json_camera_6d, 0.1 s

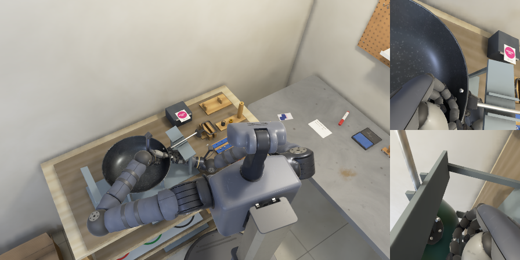R -122 138 1599, -76 12 -63, -59 -54 60, 0, tips 17 35 106, 19 55 108, 6 44 67, -10 41 60, -21 40 55. L -135 120 1561, 76 9 64, 64 5 -77, 0, tips 17 -40 105, 19 -50 106, 6 -44 67, -10 -41 60, -22 -40 54. Base. Camera 1478, 2 -62 -78
{"right": {"position": [-0.122, 0.138, 1.599], "rotation": [0.267, -0.833, -0.484, -0.588, -0.539, 0.603], "gripper": 0.000, "thumb": [0.017, 0.035, 0.106], "index": [0.019, 0.055, 0.108], "middle": [0.006, 0.044, 0.067], "ring": [-0.010, 0.041, 0.060], "little": [-0.021, 0.040, 0.055]}, "left": {"position": [-0.135, 0.120, 1.561], "rotation": [0.103, -0.994, 0.023, 0.636, 0.048, -0.770], "gripper": 0.000, "thumb": [0.017, -0.040, 0.105], "index": [0.019, -0.050, 0.106], "middle": [0.006, -0.044, 0.067], "ring": [-0.010, -0.041, 0.060], "little": [-0.022, -0.040, 0.054]}, "base": [0.000, 0.000, 0.000]}

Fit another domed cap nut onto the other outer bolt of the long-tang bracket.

{"right": {"position": [-0.122, 0.137, 1.595], "rotation": [0.267, -0.833, -0.484, -0.588, -0.539, 0.603], "gripper": 0.000, "thumb": [0.018, 0.037, 0.105], "index": [0.019, 0.052, 0.107], "middle": [0.006, 0.044, 0.068], "ring": [-0.010, 0.041, 0.060], "little": [-0.021, 0.040, 0.056]}, "left": {"position": [-0.134, 0.120, 1.561], "rotation": [0.103, -0.994, 0.023, 0.636, 0.048, -0.770], "gripper": 0.000, "thumb": [0.019, -0.052, 0.100], "index": [0.022, -0.040, 0.101], "middle": [0.006, -0.044, 0.064], "ring": [-0.010, -0.042, 0.057], "little": [-0.022, -0.041, 0.052]}, "base": [0.000, 0.000, 0.000]}
